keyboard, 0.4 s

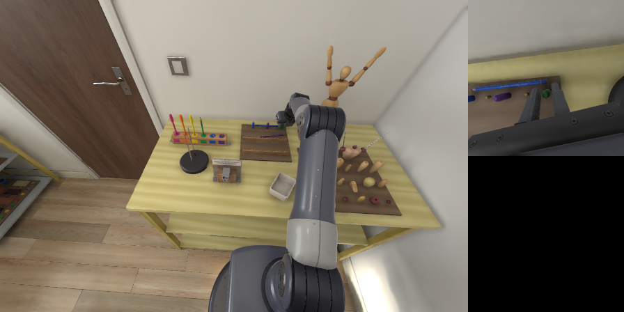R 266 626 747, -4 91 42, 99 0 11, 22. Base. Head 4 50. Camera 662, 0 77 64, 100 0 0

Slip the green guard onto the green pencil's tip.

> x12
